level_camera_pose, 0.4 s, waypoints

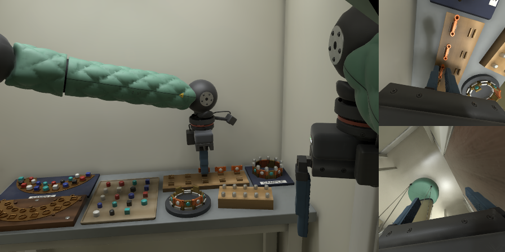R 181 238 332, 0 100 0, 97 0 -26, 110. L 20 399 875, 0 100 0, 5 0 -100, 16. Base. Camera 1256, -2 30 95, 100 6 0
R545559333500600500597500474110 L505600469500600500505500400016 B500500500

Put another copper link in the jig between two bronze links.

L505600469500600500504500400006
